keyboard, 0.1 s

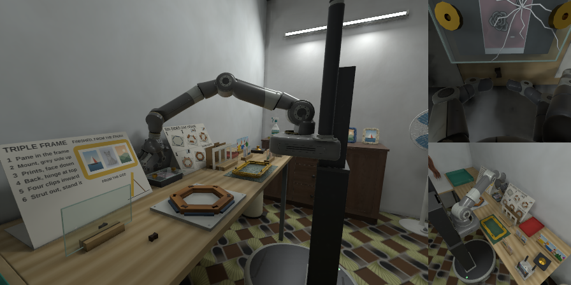R -339 314 1048, -15 99 6, -56 -3 -83, 25, tips 0 -25 158, 30 124 157, 0 23 160, -30 125 157. Base. Camera 361, 0 16 99, 100 0 0

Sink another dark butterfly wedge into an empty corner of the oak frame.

-
